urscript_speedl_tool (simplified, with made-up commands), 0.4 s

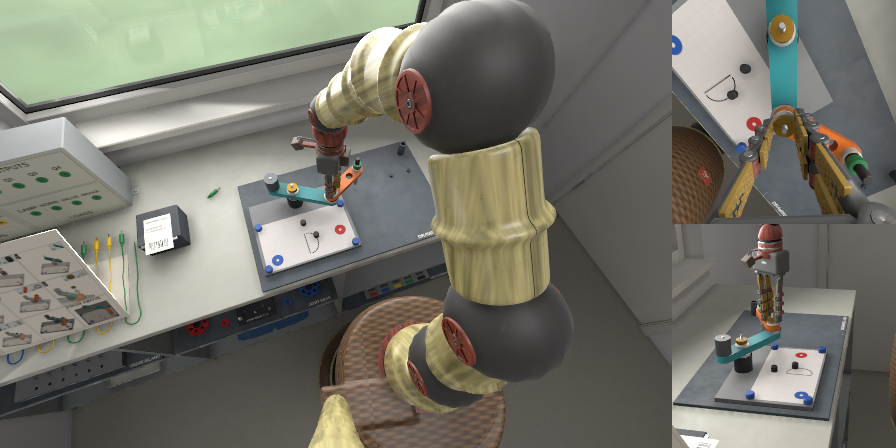R -12 731 473, 0 100 0, 18 0 98, 27. Camera 875, 0 90 44, 100 0 0

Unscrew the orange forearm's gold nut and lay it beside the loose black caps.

speedl(in_tool([-0.001, 0.000, -0.001, 0.00, -0.01, -2.03]), a=5)
rq_move(219)
